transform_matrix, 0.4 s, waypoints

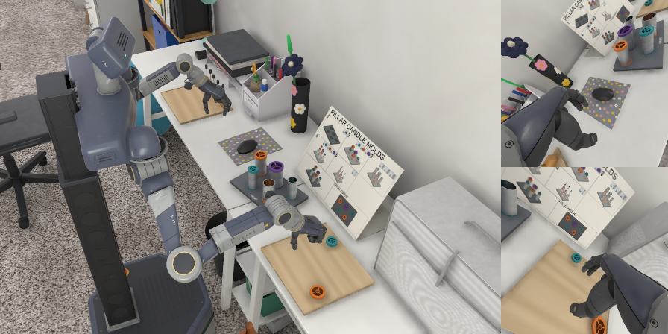R 508 -395 105, 0 0 -100, 99 11 0, 66, tips 15 6 124, 24 87 126, 6 87 125, -10 41 66, -21 39 60. L 441 329 162, 0 0 -100, -91 42 0, 55, tips 15 -12 125, 24 -82 125, 6 -81 125, -10 -40 66, -22 -39 59. Base. Camera -19 -1336 1323, 26 72 -65, 94 -35 -1
right matrix: -0.113 0.994 0.001 0.508 0.994 0.113 -0.002 -0.395 -0.002 0.000 -1.000 0.105; gripper: 0.066; thumb: 0.015 0.006 0.124; index: 0.024 0.087 0.126; middle: 0.006 0.087 0.125; ring: -0.010 0.041 0.066; little: -0.021 0.039 0.060
left matrix: -0.423 -0.906 -0.003 0.441 -0.906 0.423 -0.005 0.329 0.005 0.000 -1.000 0.162; gripper: 0.055; thumb: 0.015 -0.012 0.125; index: 0.024 -0.082 0.125; middle: 0.006 -0.081 0.125; ring: -0.010 -0.040 0.066; little: -0.022 -0.039 0.059
base: 0.000 0.000 0.000

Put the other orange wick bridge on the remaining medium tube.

right matrix: 0.036 0.999 -0.001 0.488 0.999 -0.036 -0.002 -0.529 -0.002 -0.001 -1.000 0.076; middle: 0.006 0.088 0.125; ring: -0.010 0.041 0.065
left matrix: -0.423 -0.906 -0.003 0.441 -0.906 0.423 -0.004 0.329 0.005 0.001 -1.000 0.163; little: -0.021 -0.039 0.060
